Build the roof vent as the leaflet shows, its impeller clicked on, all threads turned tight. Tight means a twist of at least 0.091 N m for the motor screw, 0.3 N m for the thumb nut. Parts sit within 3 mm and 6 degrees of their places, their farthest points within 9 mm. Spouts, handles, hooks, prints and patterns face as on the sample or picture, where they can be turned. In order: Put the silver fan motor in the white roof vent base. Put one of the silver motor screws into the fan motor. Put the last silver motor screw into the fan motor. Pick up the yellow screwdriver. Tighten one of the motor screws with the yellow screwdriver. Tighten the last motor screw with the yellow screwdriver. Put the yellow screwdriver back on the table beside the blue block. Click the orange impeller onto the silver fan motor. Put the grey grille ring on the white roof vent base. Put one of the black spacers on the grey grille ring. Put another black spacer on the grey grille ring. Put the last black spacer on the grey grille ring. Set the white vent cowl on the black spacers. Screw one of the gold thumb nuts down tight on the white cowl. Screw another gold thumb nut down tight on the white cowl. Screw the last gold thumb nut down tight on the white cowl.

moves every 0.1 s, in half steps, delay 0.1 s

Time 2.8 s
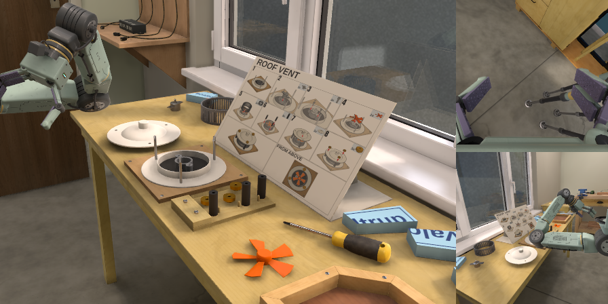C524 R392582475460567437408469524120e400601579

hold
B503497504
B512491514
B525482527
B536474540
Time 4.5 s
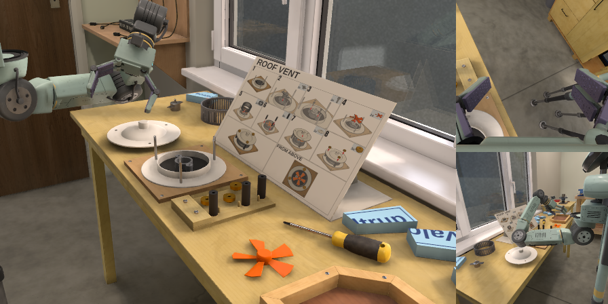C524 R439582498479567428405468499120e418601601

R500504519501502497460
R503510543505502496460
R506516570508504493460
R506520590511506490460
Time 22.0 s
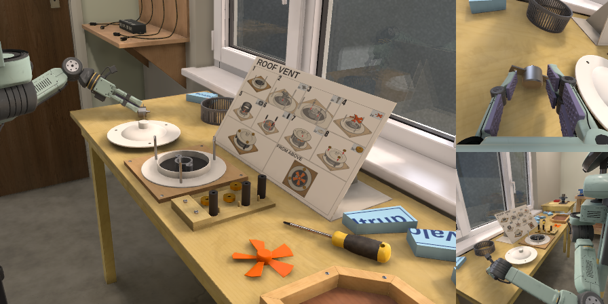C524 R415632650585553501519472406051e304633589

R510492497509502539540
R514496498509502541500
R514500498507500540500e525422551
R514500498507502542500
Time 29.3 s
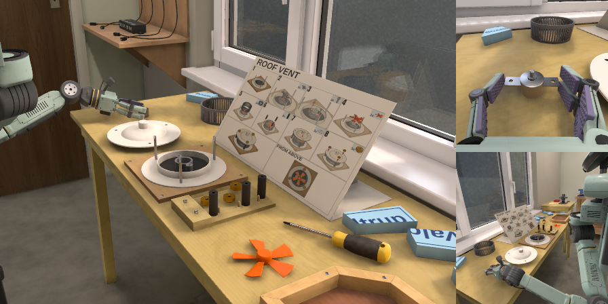C524 R421636649593530523524500403085e302644575

R500502500501500502509
R502500499500500500500
hold
hold
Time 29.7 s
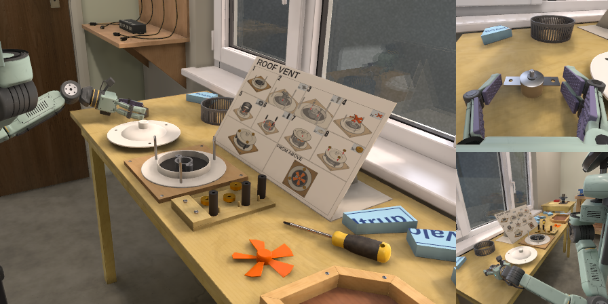C524 R421637649592531522524500403093e301644575

hold
R493482498
R489464497503500503500
R494454500512506517500
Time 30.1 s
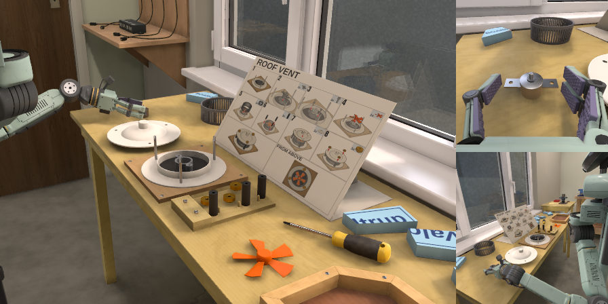C524 R421635648592531522524500403094e301643575

R502456499523512531500
R504466501528518541500
R504480501530522547500
R505488503530526547500
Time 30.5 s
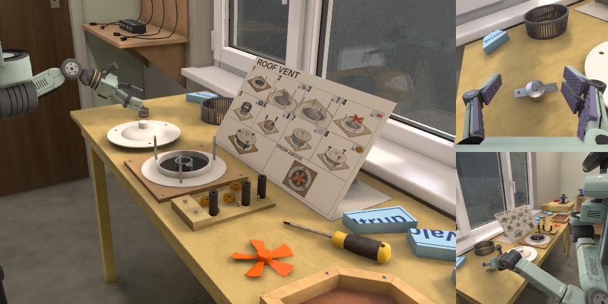C524 R420626648584550520511522403094e297627586

R507492502530530547500
R504494501527532546500
R504496501523534545500
R504496501521538546500
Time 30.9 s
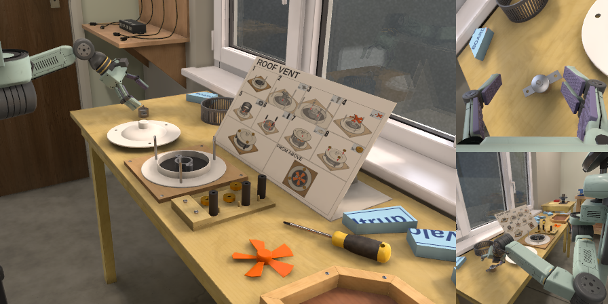C524 R421624649569570517482539410094e301606599

R504496501519540546500
R504498501517542545500
R504500501512544542500
R504500501509544541500
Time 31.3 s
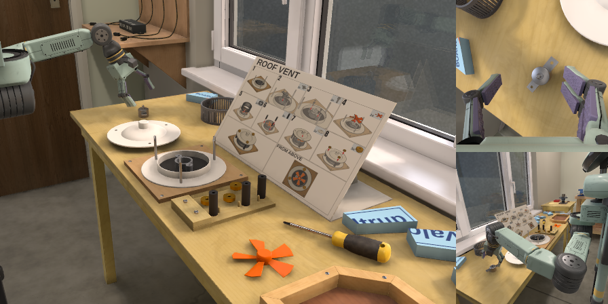C524 R422623649543590510439537430094e312589609

R504500501507546542500
R503502501503548541500
R503504501500546540500
R503510501498540534500
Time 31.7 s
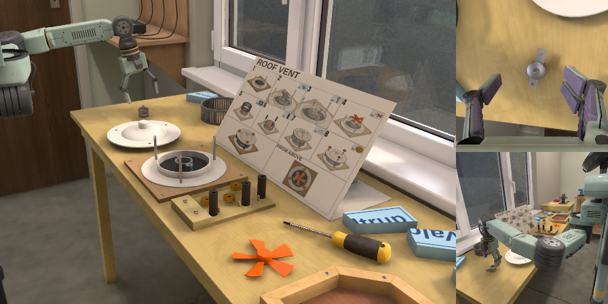C524 R423624649516599503410515459094e327577616

R504512501498532526500
R503510501498518513500
R500504500
hold
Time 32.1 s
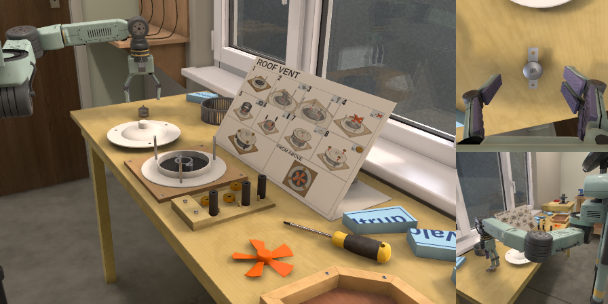C524 R424626649500600500403500478094e339573619

hold
R500512500500500500460
R498522501500500500460
R498530501500500500460
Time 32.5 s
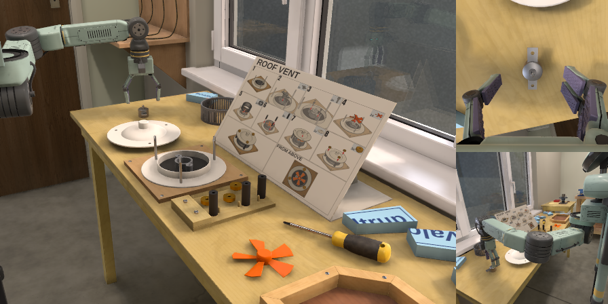C524 R423626649500600500403500477094e338574619

R498530501500498500462
R500524500
R500516500500500500500
hold
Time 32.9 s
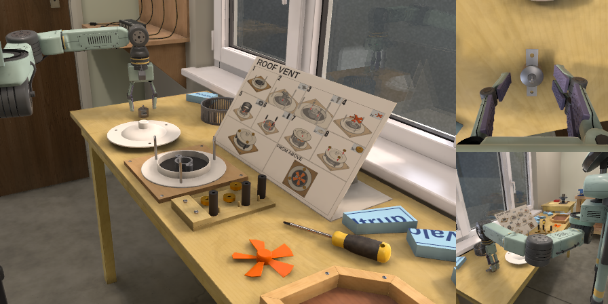C524 R423632649500600500403500477067e338577619

hold
hold
R500500500500500500470
hold
hold
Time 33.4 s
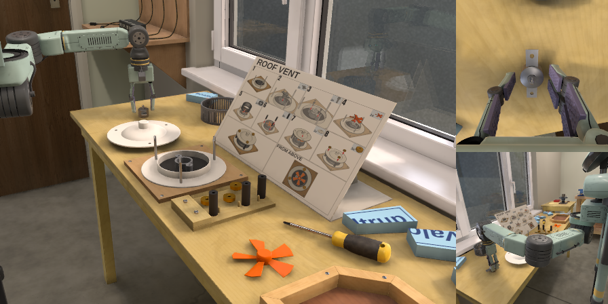C524 R423633649500600500403500477053e338577619

hold
hold
hold
hold
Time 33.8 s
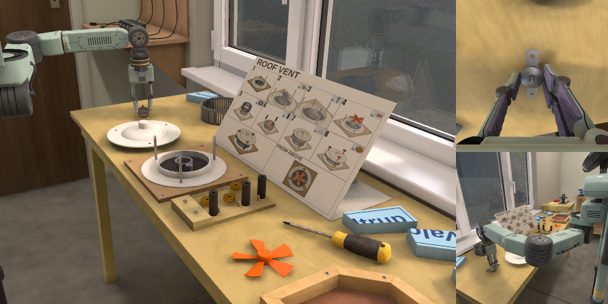C524 R423633649500600500403500477036e338577619

hold
hold
hold
R500484500
R503466495
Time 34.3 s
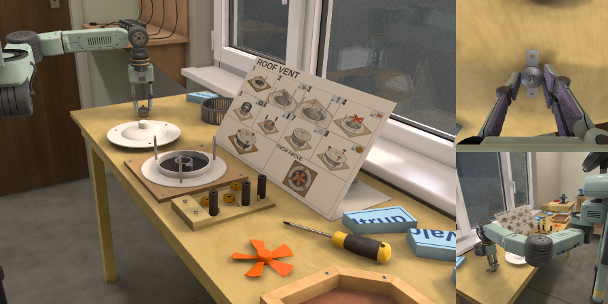C524 R423633649500600500403500477036e338577619

R508448480500498500500
R517440461
R529446434500496500500
R537462414500492500500
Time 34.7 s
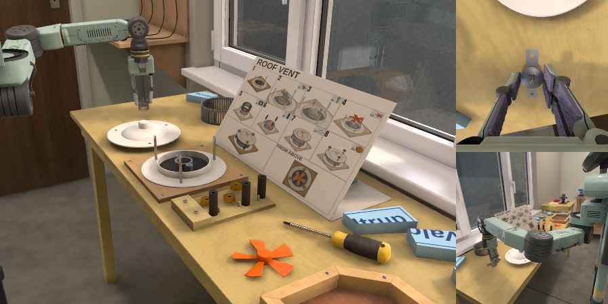C524 R425624645500600500403500476036e339572619

R539474407500492500500
R542480402498492501500
R542486402498492501500
R543488400498492501500
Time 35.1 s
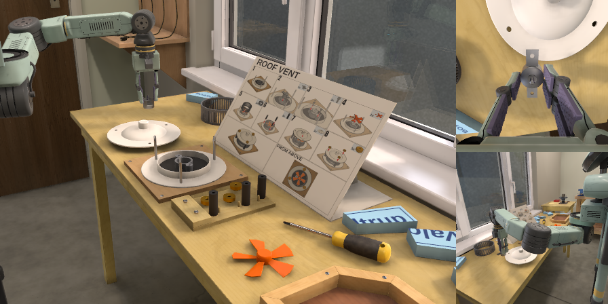C524 R433617625500600501404500470036e344566618

R540492403500494500500
R540492403499494498500
R541494405497492499500
R542494402498492501500
